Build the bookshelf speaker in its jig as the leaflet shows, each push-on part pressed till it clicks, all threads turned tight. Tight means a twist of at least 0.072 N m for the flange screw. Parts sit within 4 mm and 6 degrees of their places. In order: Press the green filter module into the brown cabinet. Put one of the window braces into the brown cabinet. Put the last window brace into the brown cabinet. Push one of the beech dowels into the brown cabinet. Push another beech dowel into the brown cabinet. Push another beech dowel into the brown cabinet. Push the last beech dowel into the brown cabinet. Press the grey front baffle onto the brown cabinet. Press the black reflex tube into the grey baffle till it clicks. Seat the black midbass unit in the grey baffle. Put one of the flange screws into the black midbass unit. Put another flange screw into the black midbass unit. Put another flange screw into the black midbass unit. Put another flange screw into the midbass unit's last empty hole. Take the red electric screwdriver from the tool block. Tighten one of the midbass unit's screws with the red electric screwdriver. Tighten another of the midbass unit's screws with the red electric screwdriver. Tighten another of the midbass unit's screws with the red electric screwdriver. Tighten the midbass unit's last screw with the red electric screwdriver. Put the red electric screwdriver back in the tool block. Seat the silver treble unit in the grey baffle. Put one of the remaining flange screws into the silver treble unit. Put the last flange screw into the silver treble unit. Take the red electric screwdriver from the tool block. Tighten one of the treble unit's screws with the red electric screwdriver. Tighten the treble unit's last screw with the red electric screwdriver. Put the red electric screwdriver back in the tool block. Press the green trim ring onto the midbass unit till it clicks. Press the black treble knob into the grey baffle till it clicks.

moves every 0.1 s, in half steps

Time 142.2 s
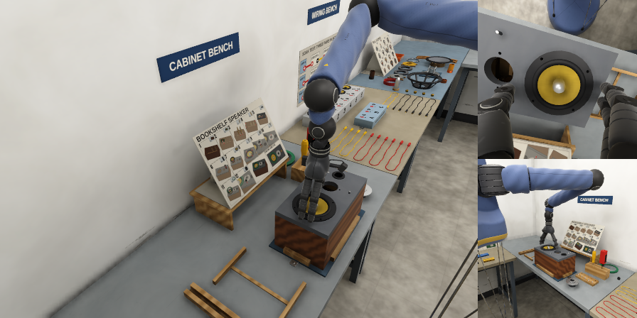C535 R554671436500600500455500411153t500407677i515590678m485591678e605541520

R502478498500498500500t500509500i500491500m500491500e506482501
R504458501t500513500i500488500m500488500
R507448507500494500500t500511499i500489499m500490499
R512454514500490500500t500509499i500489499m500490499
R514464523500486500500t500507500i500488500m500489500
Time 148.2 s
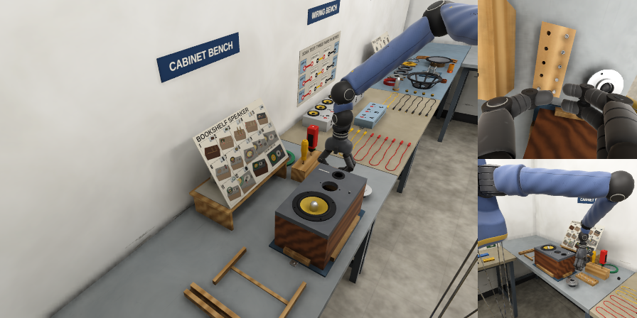C535 R594703511500600499587499451014t500481658i515518660m485517660e680557540

R504544501502498500500e486518500
R502540498e480516499
R500524498e490508500
hold
hold
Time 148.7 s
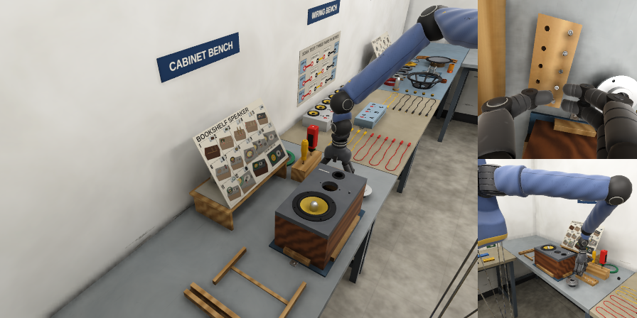C535 R594712512500600500588500452014t500481658i515518660m485517660e676560540

hold
R501508496
R499520496
R496526497
R498522498
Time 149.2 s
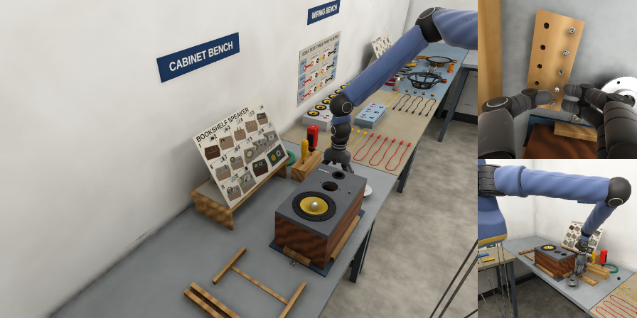C535 R594716512500600500588500452014t500481658i515518660m485517660e674562540

R503512496
hold
R501496496500500502500
hold
R500496498
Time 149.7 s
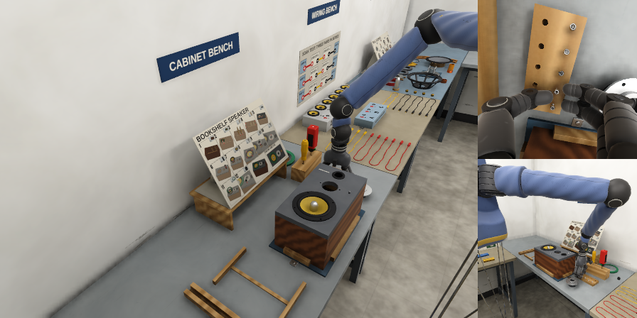C535 R594718511500600500588500452014t500481658i515518660m485517660e674563540

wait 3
R498496498
hold
R500496498
hold
hold
Rt500505500i500495500m500495500
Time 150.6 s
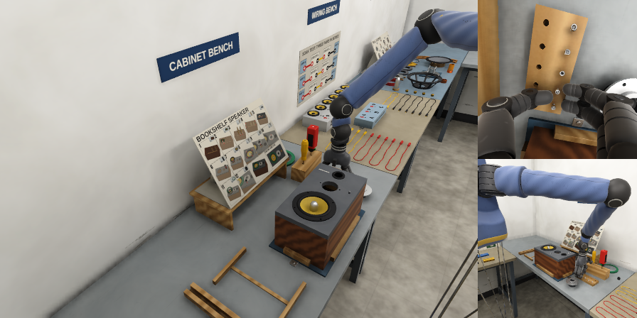C535 R594718512500600500588500452014t500481658i515518660m485517660e674563540

hold
Ri500495500m500495500
Rt500503500i500495500m500495500
Rt500503500i500495500m500495500
Rt500504500i500495500m500495500
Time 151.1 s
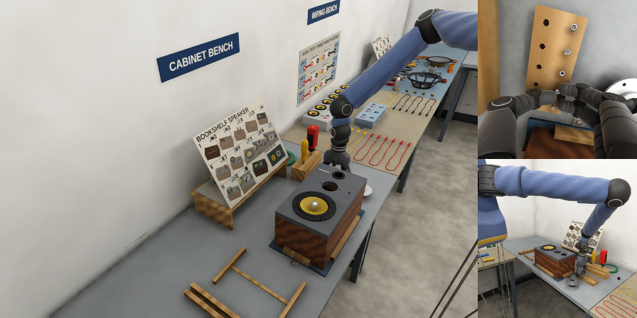C535 R594718512500600500588500452000t500487659i515510660m485510660e674563540

Rt500499500i500499500m500499500
Rt500500499i500499499m500499499
Rt500502498i500498498m500499498
hold
Rt500503499i500498499m500499499
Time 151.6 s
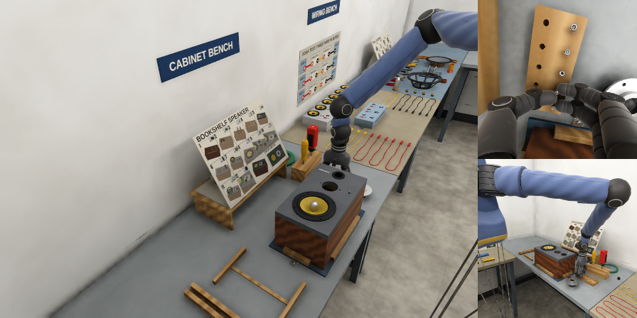C535 R594718512500600500588500452000t500488658i515509660m485507659e674563540

R500490498m500499500
R500478498
R501458496i500497499
R503436494e522474502
R508416489e526466500
